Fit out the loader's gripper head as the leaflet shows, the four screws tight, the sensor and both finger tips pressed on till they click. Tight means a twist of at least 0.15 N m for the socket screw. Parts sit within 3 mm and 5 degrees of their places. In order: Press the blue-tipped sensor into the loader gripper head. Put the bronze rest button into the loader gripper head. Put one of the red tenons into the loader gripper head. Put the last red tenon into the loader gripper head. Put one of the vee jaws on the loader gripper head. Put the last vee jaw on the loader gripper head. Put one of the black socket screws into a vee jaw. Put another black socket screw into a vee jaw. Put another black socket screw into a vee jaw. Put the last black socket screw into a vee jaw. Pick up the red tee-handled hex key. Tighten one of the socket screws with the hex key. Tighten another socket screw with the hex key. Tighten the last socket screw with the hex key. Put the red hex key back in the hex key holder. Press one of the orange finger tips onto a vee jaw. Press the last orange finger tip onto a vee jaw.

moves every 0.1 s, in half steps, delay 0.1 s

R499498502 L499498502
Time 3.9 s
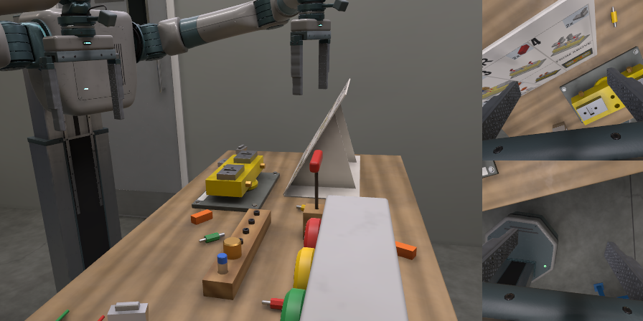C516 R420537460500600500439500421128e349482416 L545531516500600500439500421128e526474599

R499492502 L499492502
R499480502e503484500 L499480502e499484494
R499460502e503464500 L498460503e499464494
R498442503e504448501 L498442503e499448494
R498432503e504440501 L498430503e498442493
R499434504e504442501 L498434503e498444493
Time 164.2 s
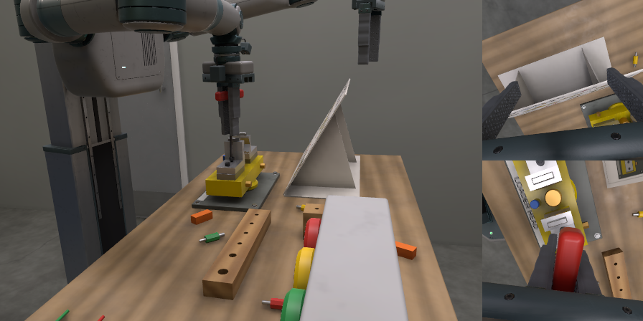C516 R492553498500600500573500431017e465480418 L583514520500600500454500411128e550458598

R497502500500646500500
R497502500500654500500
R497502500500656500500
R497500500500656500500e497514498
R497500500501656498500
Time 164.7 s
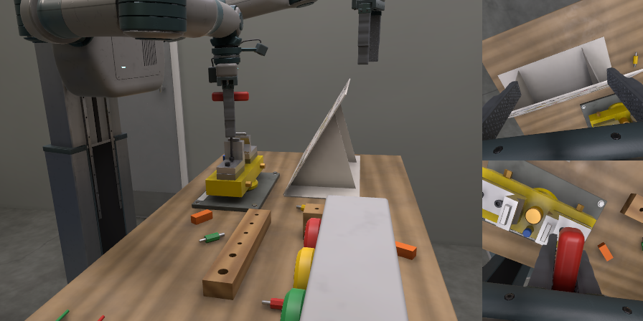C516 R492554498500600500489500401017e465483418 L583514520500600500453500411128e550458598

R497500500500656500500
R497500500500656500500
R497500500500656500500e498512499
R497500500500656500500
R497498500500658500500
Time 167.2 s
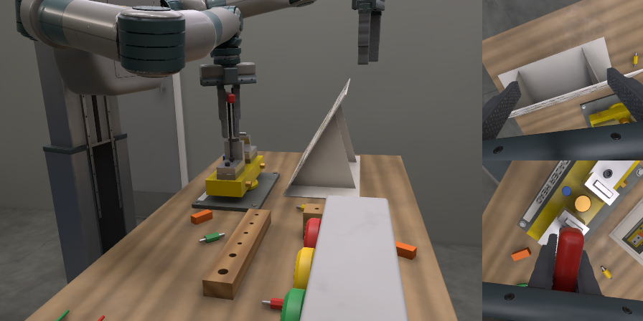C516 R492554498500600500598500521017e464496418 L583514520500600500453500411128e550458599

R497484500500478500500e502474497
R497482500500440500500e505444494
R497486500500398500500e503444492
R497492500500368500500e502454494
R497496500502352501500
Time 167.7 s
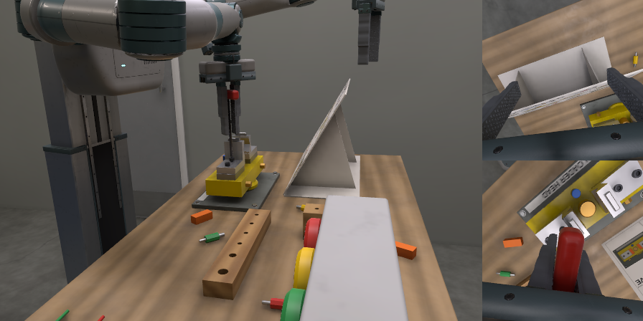C516 R492553498500600500579500561017e465489418 L583514520500600500453500411128e550457599

R497498500500348500500
R497498500500346500500
R497498500501344498500
R497498500501344498500
R497498500501344498500e498488499
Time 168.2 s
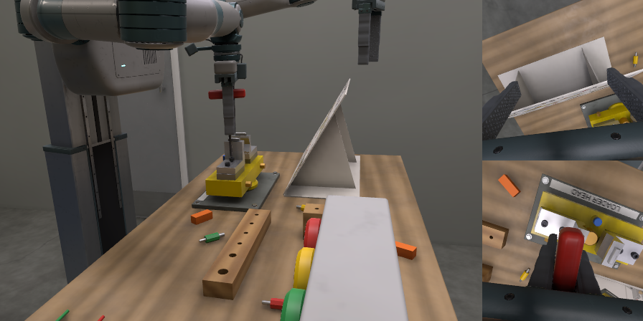C516 R492552498500600500498500600017e465486418 L583514520500600500453500411128e550458598

R497498500500344500500
R498498499500344500500
R497498500500344500500
R497498500500344500500
R497498500500344500500e500490500
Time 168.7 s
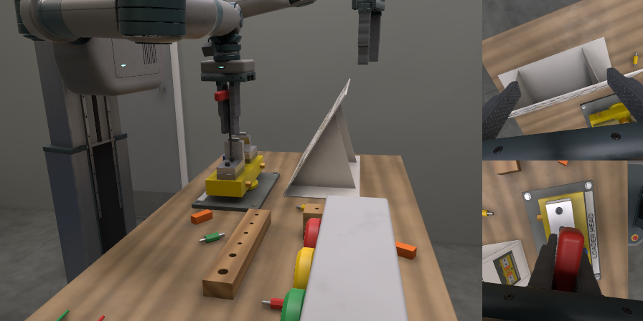C516 R492552498500600500412500547017e465484418 L583514520500600500453500411128e550458598

R497498500500344500500
R497498500500344500500
R497500500500344500500
R498500499500342500500
R498498499500342500500e500490500
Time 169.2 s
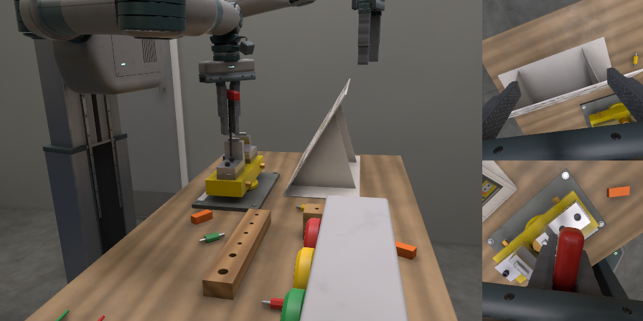C516 R492553498500600500416500446017e465483418 L583514520500600500453500411128e550457599

R498498499500344500500
R497498500500344500500
R497498500500344500500e502486501
R497498500500344500500
R497498500500344500500
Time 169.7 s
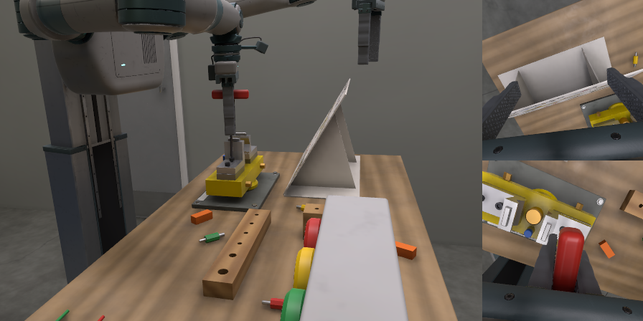C516 R492553498500600500506500400017e465481418 L583514520500600500453500411128e550457599

R497498500500346500500
R497502500500386500500
R497508500501440498500
R497510500501516498500
R497508500501580498500e497508498
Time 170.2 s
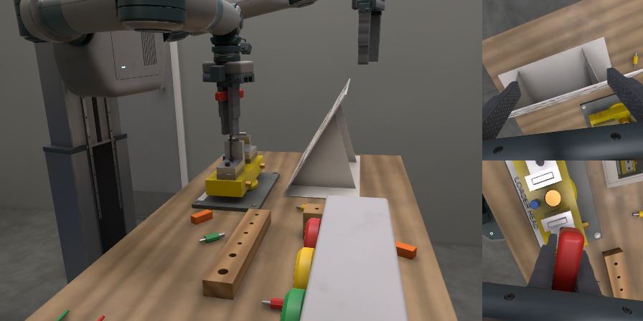C516 R492553498500600500574500433017e465480418 L583514520500600500453500411128e550458598

R497504500500624500500
R497502500500646500500
R497502500500652500500
R497500500500656500500
R497500500502656501500
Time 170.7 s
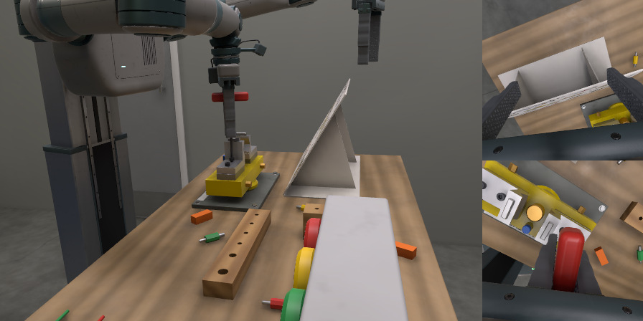C516 R492554498501600500490500401017e465482418 L583514520500600500453500411128e550458598

R497500500502658501500
R497500500502656501500e497512498
R497500500500656500500
R497500500500656500500
R497500500500658500500
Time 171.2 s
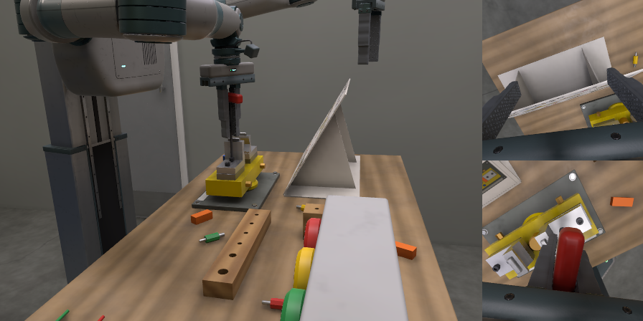C516 R492554498500600500413500451017e465484418 L583514520500600500453500411128e550458598

R497500500500658500500
R497500500500658500500
R497500500500656500500
R497500500500656500500e497512498
R497500500500656500500
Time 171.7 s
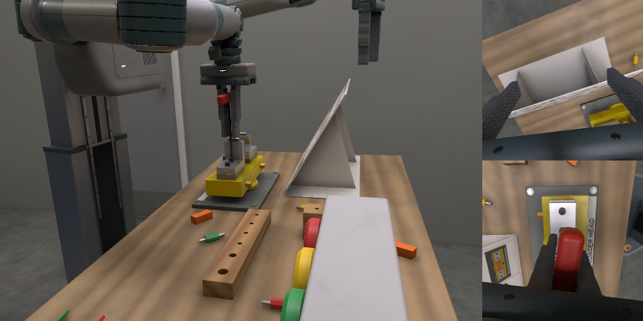C516 R492555498500600500421500561017e465488418 L583514520500600500453500411128e550458598

R497500500500658500500
R497500500500658500500
R497498500500658500500
R497498500500656500500
R497498500500656500500
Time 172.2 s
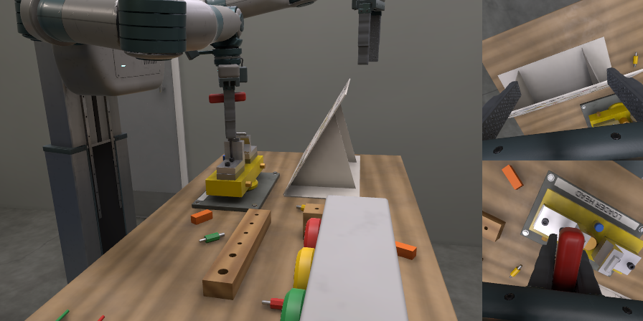C516 R492555498500600500515500599017e464491418 L583514520500600500453500411128e550458598

R497498500500656500500e496518499
R497498500500658500500
R497498500500658500500
R497498500500628500500
R497498500500582500500
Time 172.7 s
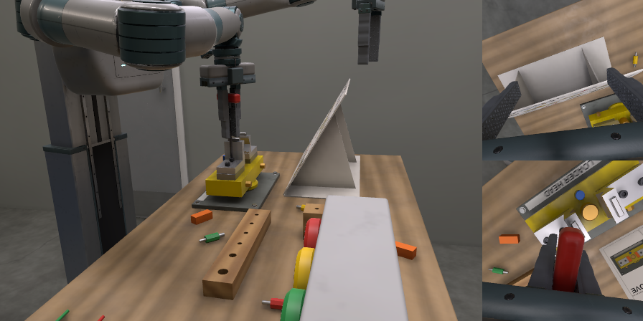C516 R492555498500600500589500545017e464494418 L583514520500600500453500411128e550458599

hold
hold
hold
hold
R497498500500498500500
R497492500500492500500
